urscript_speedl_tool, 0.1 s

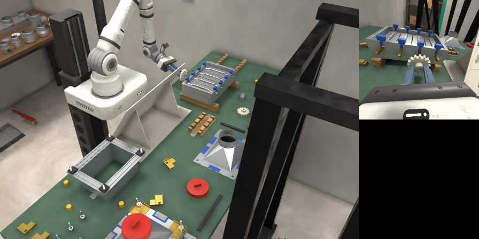R -6 964 1542, 75 33 -58, -52 -25 -81, 22. Base. Camera 1051, -1 64 77, 100 1 0

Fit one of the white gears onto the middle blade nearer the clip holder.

speedl(in_tool([0.002, -0.003, 0.002, 0.00, 0.00, 0.00]), a=5)
rq_move(255)
set_base([0.000, 0.000, 0.00])
